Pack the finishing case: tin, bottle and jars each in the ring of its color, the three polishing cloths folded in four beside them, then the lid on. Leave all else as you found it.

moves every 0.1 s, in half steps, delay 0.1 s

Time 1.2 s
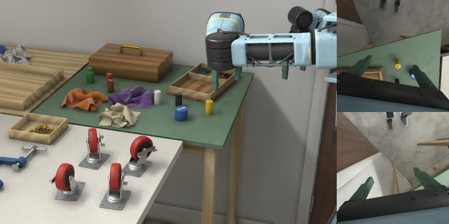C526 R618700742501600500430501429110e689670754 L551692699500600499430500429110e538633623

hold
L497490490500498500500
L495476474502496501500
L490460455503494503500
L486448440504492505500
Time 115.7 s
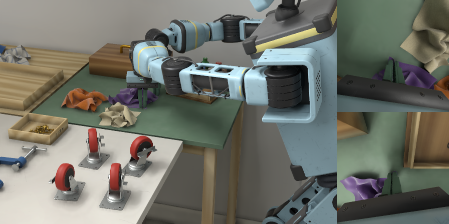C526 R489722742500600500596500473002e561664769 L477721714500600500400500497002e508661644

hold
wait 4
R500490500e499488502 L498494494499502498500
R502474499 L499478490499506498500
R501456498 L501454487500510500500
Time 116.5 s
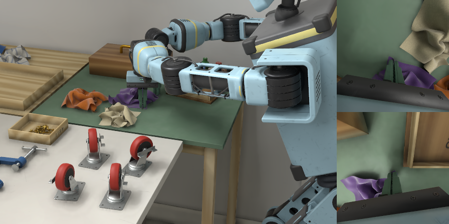C526 R489720742500600500596500473002e561663769 L477720713500600499400500499002e507660643

R505446495 L504442482500510500500
R506442492 L507440479500510500500e477468469
R508442492 L508442477500510500500e478468466
R511444489 L510444475499510498500e480472466
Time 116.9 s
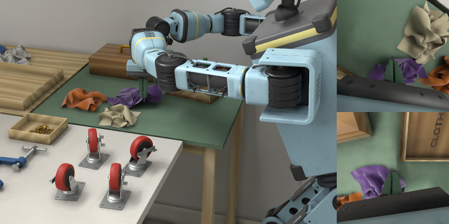C526 R490708741500600500596500473002e561658770 L478708710499600499400499506002e503655637

R513444486502500499500 L513446472499510498500
R516448483 L519448470500508500500
R518446481 L520448468500508500500
R521450480e503474503 L522452467499508498500
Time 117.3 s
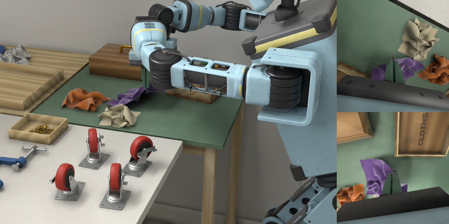C526 R493696737500600501596501473002e561653771 L482696703499600500401499513002e498649629

R521450480e503472503 L522452467499506498500
R521450480e503474503 L522452467500506500500
R523452479e503468503 L522454467500506500500
R523450477e505456503 L524452467499506498500e494468469
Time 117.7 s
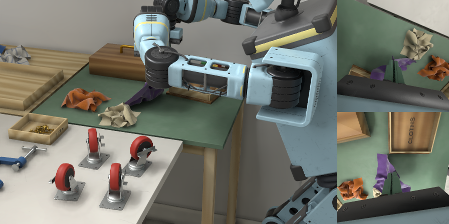C526 R498685733500600500596500473002e562647772 L487685696499600500402499518002e495645621

R525452477e509448502 L524450467499506498500e495452468
R527454478e509450502 L526452466498506501500e497458468
R529454478e509460502 L528456467498506501500e499460467
R529454478e510456499 L529456469e501454466
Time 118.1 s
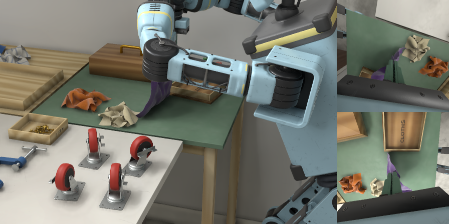C526 R504674728500600501596501473002e564637772 L492674688499600500403499523002e494637614

R531456477e512454499 L531454469499504498500e503456472
R533458477e510466499 L533456468e504456470
R533458477e502486499 L533454470500502500500e509456471
R533458477e515454496 L533456470500502500500e507464471
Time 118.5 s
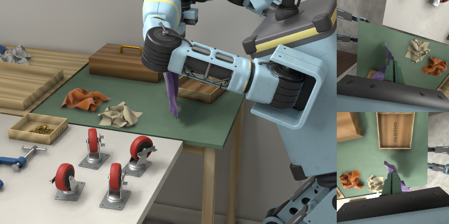C526 R511663722499600500596501473002e566628772 L499664681499600500403500525002e495627607

R535464476e517448495 L533462470499504498500e506476476
R526462481 L527462476e509468479
R520482488 L516480483e510470483
R507490496 L507488494e508478490
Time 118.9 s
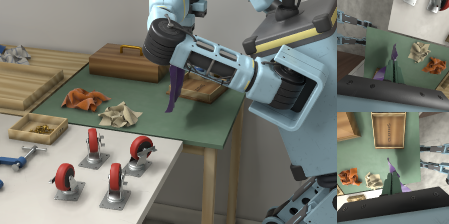C526 R517656718499600500596501473002e569620772 L506656676500600500404500527002e496619601

R502498499
hold
hold
hold
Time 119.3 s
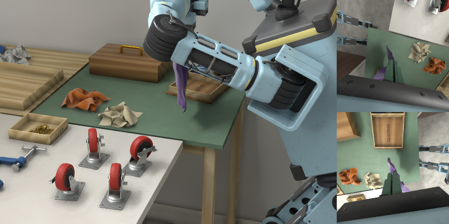C526 R518655718500600500596500473002e569619771 L506655675500600499404500527002e497617600

hold
hold
hold
hold
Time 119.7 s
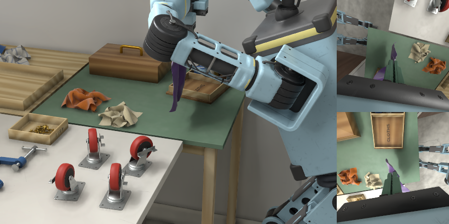C526 R518655718500600500596500473002e569619771 L506655675500600500404500527002e497617600

hold
hold
hold
hold
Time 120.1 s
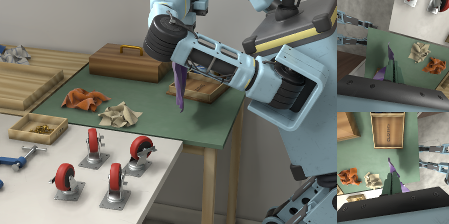C526 R518655718500600500596500473002e569619771 L506655675500600500404500527002e497617600

hold
hold
hold
hold
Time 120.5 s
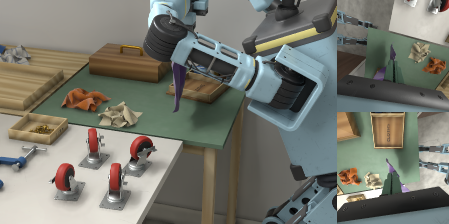C526 R518655718500600500596500473002e569619771 L506655675500600500404500527002e497617600

hold
hold
hold
hold
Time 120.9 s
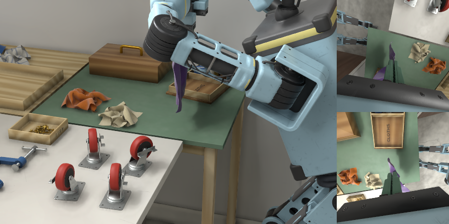C526 R518655718500600500596500473002e569619771 L506655675500600500404500527002e497617600

hold
hold
hold
hold
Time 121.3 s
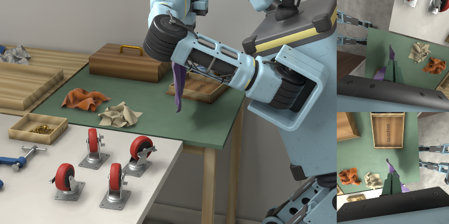C526 R518655718500600500596500473002e569619771 L506655675500600500404500527002e497617600

hold
hold
hold
hold
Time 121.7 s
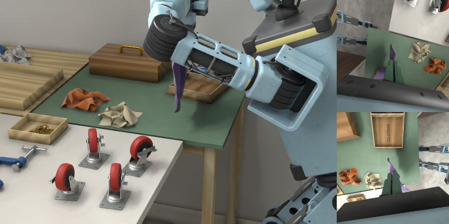C526 R518655718500600500596500473002e569619771 L506655675500600500404500527002e497617600

hold
hold
hold
hold
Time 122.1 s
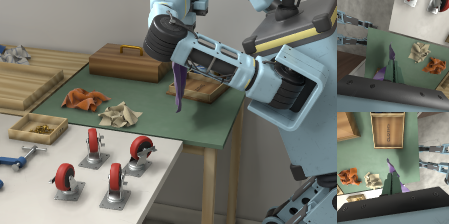C526 R518655718500600500596500473002e569619771 L506655675500600500404500527002e497617600

hold
hold
hold
hold
hold
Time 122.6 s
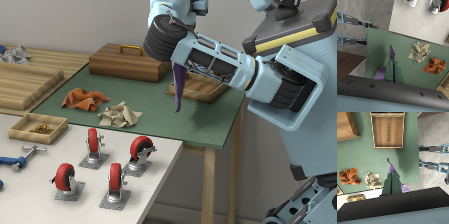C526 R518655718500600500596500473002e569619771 L506655675500600500404500527002e497617600

hold
R510504497 L509504495
R521508494 L520510490
R531512494 L529514486
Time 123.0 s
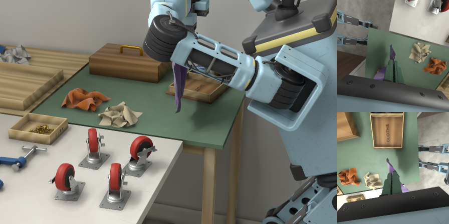C526 R519656717500600500596500473002e569619772 L507656675500600500404500526002e497617600

R540516493 L537516482
R542518493 L538518481
R542516493 L539518483
R542516493 L539518483
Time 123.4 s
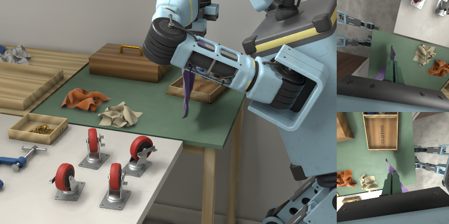C526 R528659715499600500596501473002e573621775 L515660671500600500404500526002e497618597

R544518492 L538518481e502496491
R543518490 L538518481
R541518491 L538520481
R534524495 L533526485
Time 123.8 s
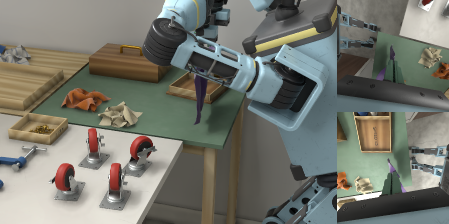C526 R537663713499600500596501473002e576622778 L524664667500600500404500526002e497617595

R524532498e508508506 L524532487
R502538501e501512504 L503536495
R485538504e494516502 L486538502
R473536507 L475536507
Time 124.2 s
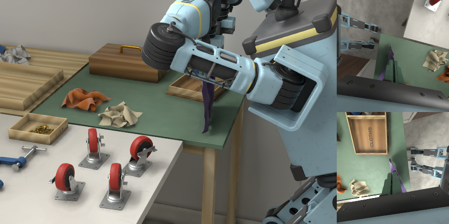C526 R540670713500600500596500473002e578625780 L527671665500600499404500527002e496620595

R469534508 L469534508
R467532509 L467532509
R467530509 L465532509
R465530509 L465532509
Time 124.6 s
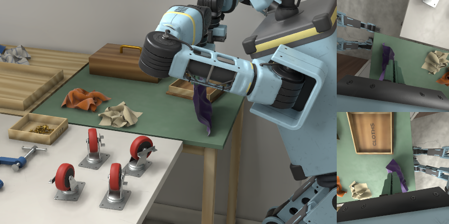C526 R534678715500600500596500473002e575629780 L521679667500600499404501527002e494626594

R465530509 L465530509
R467530509 L465530509
R467530509 L468530511e498510499
R465528509 L468530511e497514503
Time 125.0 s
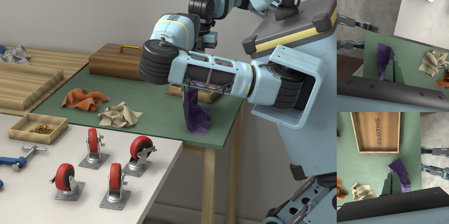C526 R526685717500600500596500473002e572633779 L513686669501600499404501527002e493631594

R465528509e488514493 L465528509e496514501
R467530509e488510493 L465530509e497520505
R465524509 L466526511
R465534509 L467534509
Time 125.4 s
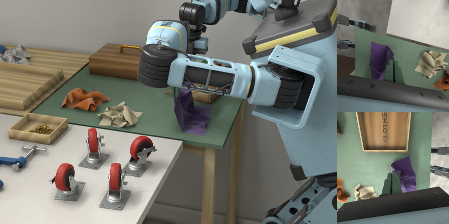C526 R519691719500600500596500473002e570636777 L505692671500600499404500527002e492634595

R465530509 L465528509
R465528509 L465530509
R465528509 L465530509
R465528509 L465530509
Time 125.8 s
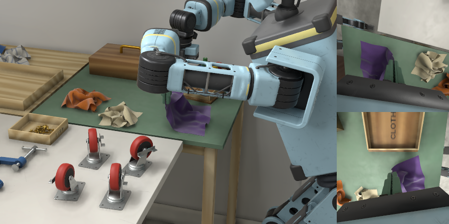C526 R511698721500600500596500473002e566640775 L498699673500600499404501527002e492638596

R467528509 L467528509
R475522507 L473522507
R483516505 L483514505
R490508503 L492506502
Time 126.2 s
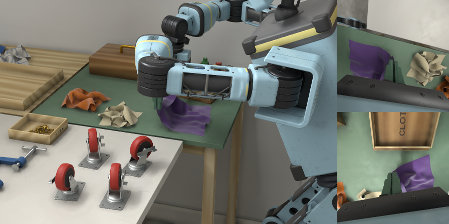C526 R505703723500600500596500473002e563644773 L491704675500600499404501527002e491642598

hold
hold
R510500497500498500500 L509500495500498500500
R520500497500496500500 L518500491500496500500e500492492
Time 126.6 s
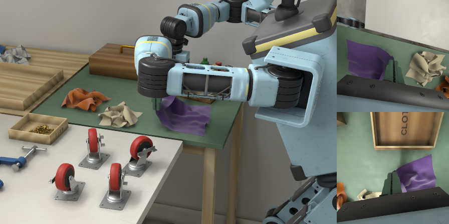C526 R504704723500600500596500474002e563644772 L491705675500600500404500526002e491643598

R529500494500496500500e514496513 L529500486500496500500
R535502492500494500500e516494514 L537498484500494500500
R537504490500494500500e513496511 L539500483500494500500
R537508492500494500500 L539504483500494500500
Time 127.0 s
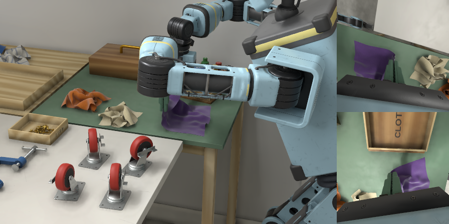C526 R511704722500600500597501478002e565644775 L498705672500600500403500522002e491641595

R537510492500494500500 L539508483
R537512490499496498500 L539510485499496498500
R537514490499496498500 L540512487499496498500
R535516491 L538514488500496500500
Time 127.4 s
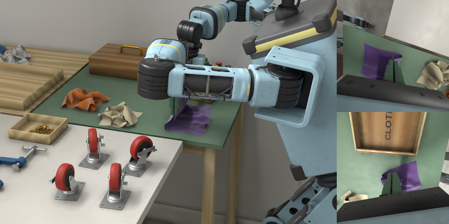C526 R519707720500600500598500481002e568645777 L506706668500600500402500519002e491642593

R535516491500498500500 L538514488500496500500
R535516491500496500500 L539514490
R535516491 L539516490499498498500
R533514491500498500500 L537516490500496500500e500502506
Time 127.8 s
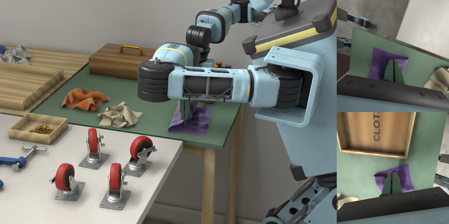C526 R527710718500600500599500484002e571647779 L515710666500600500401500517002e491644593

R527510493500498500500e505500503 L529512492
R519508495e505496505 L519508495
L510504497499500498500
hold
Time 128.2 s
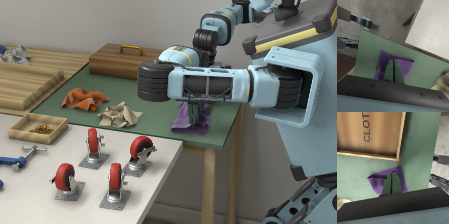C526 R532712716500600500599501485002e572647781 L521712664500600500401500515002e491644594

hold
hold
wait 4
R496502501 L496500499
R490502501 L490502501
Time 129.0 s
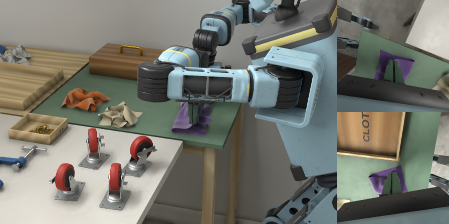C526 R532712716500600500599500485002e572647781 L521712664500600500401500515002e491644594

R482504503 L484504502
R478506504 L480506501
R480508503 L480510501
R482512503 L482514503501500502500
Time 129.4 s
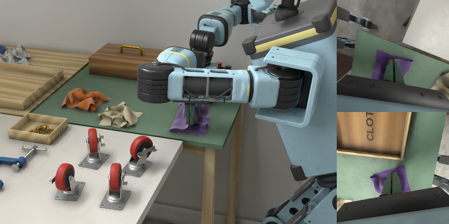C526 R528713717500600500599500485002e571648780 L517713664501600500401501515002e491645593

R484516502 L484516502
R484518502 L486516502
R484518502 L486518502
R486516502 L486518504
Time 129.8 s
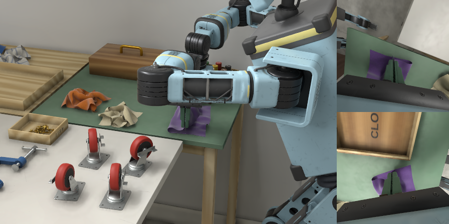C526 R525717717500600500599500485002e570650778 L514716665500600500401500515002e491647592

R488512501 L488512503
R492510500 L492508502
hold
R500502500
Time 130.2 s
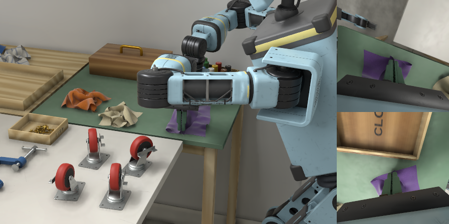C526 R522719718500600500599500485002e568651777 L511719665500600500401500515002e491649592

hold
hold
R502500499 L504500499
R506500498 L508500498
R510500499 L512502497
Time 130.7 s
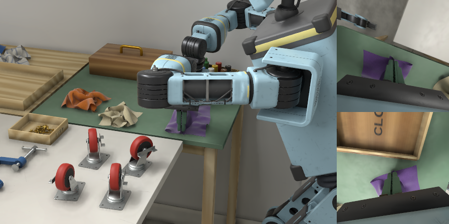C526 R522720717500600500599500485002e568651777 L512719665500600500401500515002e491649592

R512502499 L514502498
R514502498 L514502498
R514502496 L514502498
R512502497 L516502498
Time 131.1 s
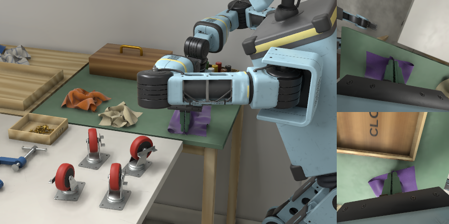C526 R525720717500600500599500485002e569652778 L514720665500600500401500515002e491649593

R512502497 L515500496
R514500498 L515500496
R514500498 L514502498
R510502497 L512502499
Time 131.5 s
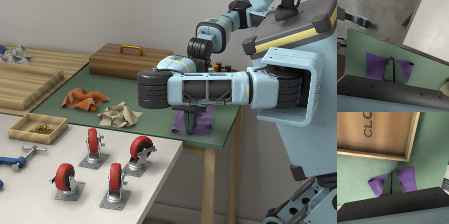C526 R527720716500600500599500485002e570652779 L518720664500600500401500515002e491650593

R506502498 L508500498
L504500499
hold
R500500500
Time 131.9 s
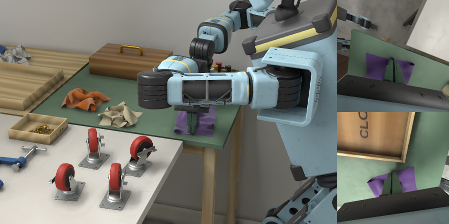C526 R529720716500600500599500485002e571652779 L520720664500600500401500515002e491650594

hold
R500498500
R498492499499498498500 L498492501499500498500
R494482500499498496500 L496484501499498496500
R490474501498498494500e492480494 L494476502498498494500e499482496
R489468499500498492500 L494472502498498492500
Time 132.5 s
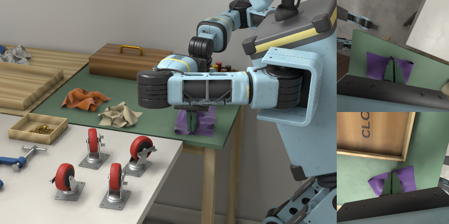C526 R528718716501600500599499486002e570651779 L519718664501600499401501514002e491649593

R487466499500498492500 L494470502500498492500
R487466499498498494500 L494470500500498492500
R487466499498498494500 L494470500498498492500
R487466499500498492500 L494470502498498492500
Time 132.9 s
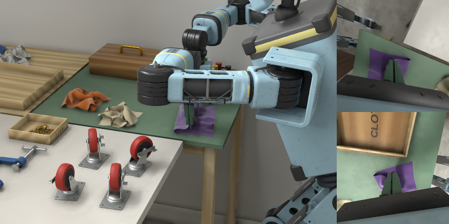C526 R526711716507600499599493487002e568647777 L518712664507600499401507513002e491646592

R487466499500498492500 L493468504500498492500
R487466499500498492500 L492468502500498492500
R487466499500498492500 L492470502498498492500
R491468498498498492500 L496474501498498492500
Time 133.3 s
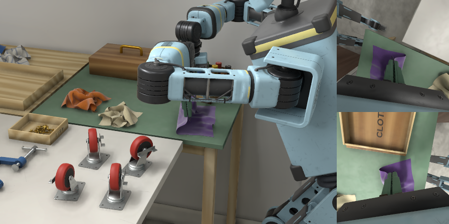C526 R523704716513599499599487489002e566644775 L516705665513599498402513511002e491644591

R504484499499498490500 L508486500499498490500
R518502497498498486500 L520502499498498486500
R526516497498500486500e500504500 L526516497498500486500
R529522498499500488500 L526520497499500488500
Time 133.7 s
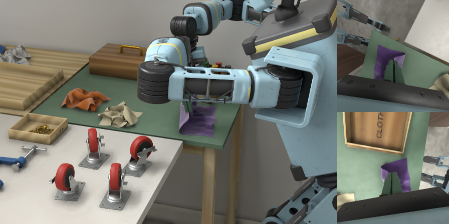C526 R524700715521598498597479491002e564643773 L518702665521598497403521509002e491644590

R531524498499500488500 L526520497499500488500
R532526495498500486500 L528522497498500486500
R530524496498500486500 L526520497499500488500e500514500
R531524498499500488500 L526520497499500488500
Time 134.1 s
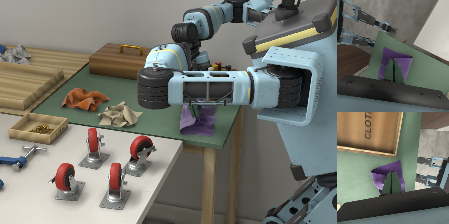C526 R530705715530595497595470491002e564646774 L524706664531595496405531509002e491648591

R531524498499500488500 L527520499501500487500
R529522498499500488500 L527520499499500488500
R522518498499500490500 L520514497499500490500
R516512498500500494500 L514510498500500494500
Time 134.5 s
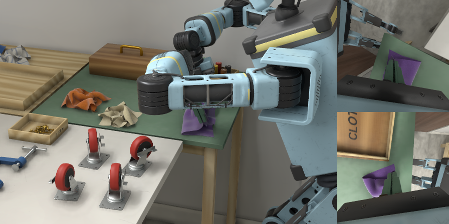C526 R537710714539592496592461491002e565649774 L530711664539592496408539509002e491652591

R508506498 L506506498499500496500
R502502499499500498500 L502502499
hold
hold
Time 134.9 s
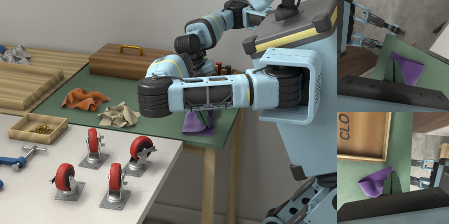C526 R539712714542591496590458491002e565651774 L532712663542591495410542509002e491654591

hold
hold
R501502504501498504500 L501502496501500504500
R500504506501498510500 L502504493502498508500
R498506507502498514500 L501506489501496512500
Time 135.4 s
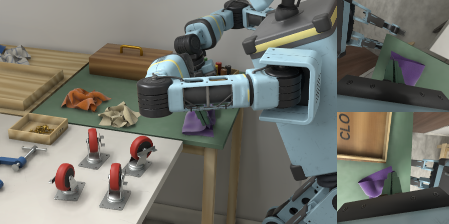C526 R539712714541591497591459492002e565651775 L532712663541591495409541509002e492654591

R497508505500498516500 L499508490500496516500
R495512505501498518500 L496510495501498518500
R493514504501500518500 L495512497501500518500
R494516502501500518500 L494514500501500520500
